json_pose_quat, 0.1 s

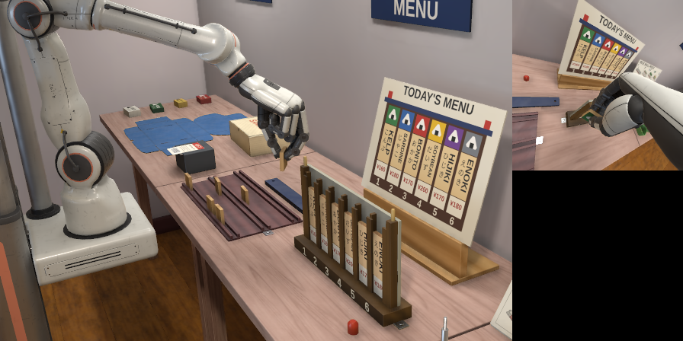R 493 -219 255, -1 -1 -100, 81 -59 0, 5, tips 22 53 176, 33 79 178, 9 79 178, -15 61 79, -31 59 72. Base. Camera -73 -1465 732, 34 87 -36, 92 -39 -8
{"arm": {"position": [0.493, -0.219, 0.255], "rotation": [0.002, 0.891, 0.454, -0.005], "gripper": 0.005, "thumb": [0.022, 0.053, 0.176], "index": [0.033, 0.079, 0.178], "middle": [0.009, 0.079, 0.178], "ring": [-0.015, 0.061, 0.079], "little": [-0.031, 0.059, 0.072]}, "base": [0.000, 0.000, 0.000]}

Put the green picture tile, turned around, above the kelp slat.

{"arm": {"position": [0.501, -0.231, 0.261], "rotation": [0.004, 0.853, 0.522, -0.001], "gripper": 0.000, "thumb": [0.023, 0.067, 0.172], "index": [0.032, 0.072, 0.176], "middle": [0.008, 0.071, 0.175], "ring": [-0.015, 0.062, 0.079]}}
